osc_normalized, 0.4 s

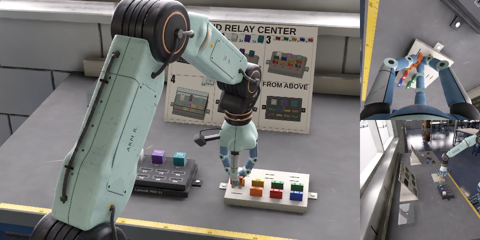R 472 -120 65, 1 0 -100, 99 12 1, 2, tips 0 -14 146, 4 4 145, -6 4 144. Base. Camera -665 -417 844, 82 31 -47, 34 -94 -3

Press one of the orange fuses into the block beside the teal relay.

[0.043, 0.346, 0.253, 0.000, 0.000, 0.000, 0.69, 0.000, 0.000, 0.000, 0.000, 0.000, 0.000, 0.000, 0.000, 0.000, 0.000, 0.000, 0.000]
